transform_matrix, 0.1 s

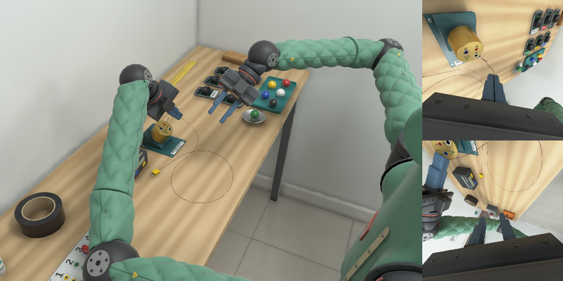R 597 -248 204, 34 70 -63, -85 -7 -53, 30. L 749 -294 128, -30 -55 -78, -27 -74 62, 0. Camera 254 610 834, 30 -73 -62, -91 -41 4
right matrix: 0.413 -0.846 0.336 0.597 -0.708 -0.067 0.703 -0.248 -0.572 -0.528 -0.627 0.204; gripper: 0.030
left matrix: 0.917 -0.267 -0.297 0.749 -0.392 -0.737 -0.551 -0.294 -0.072 0.622 -0.780 0.128; gripper: 0.000

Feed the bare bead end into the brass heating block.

right matrix: 0.413 -0.846 0.336 0.597 -0.708 -0.067 0.703 -0.248 -0.573 -0.528 -0.627 0.204
left matrix: 0.839 -0.366 -0.402 0.754 -0.537 -0.674 -0.507 -0.289 -0.085 0.642 -0.762 0.125; gripper: 0.003
